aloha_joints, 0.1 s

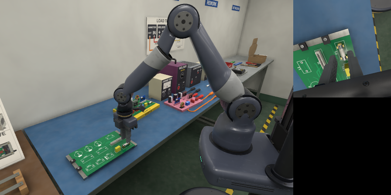R joints -4 45 92 0 43 126, 505 31 58, 1 0 -100, -85 53 -1, 24. Torso joints 493. Base. Camera 285 620 540, 19 -89 -41, -98 -21 1
[-0.070, 0.782, 1.605, -0.003, 0.744, 2.200, 0.21, 0.493, 0.000, 0.000, 0.000]

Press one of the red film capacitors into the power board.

[-0.025, 0.681, 1.642, -0.003, 0.810, 2.155, 0.21, 0.493, 0.000, 0.000, 0.000]
